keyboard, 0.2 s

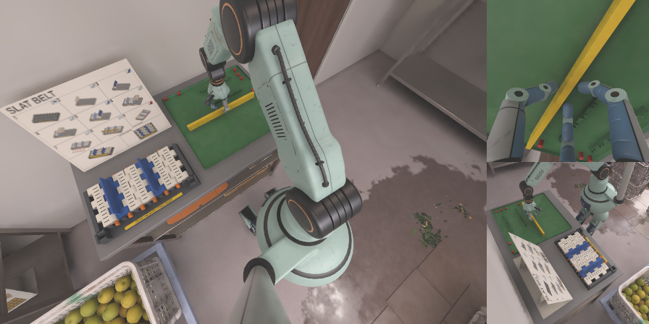R -107 637 556, 0 100 0, -56 0 83, 38, tips 0 -27 147, 23 14 146, -23 13 147. Base. Head -34 68. Camera 1481, 0 92 38, 100 0 0

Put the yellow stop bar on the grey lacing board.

> f1
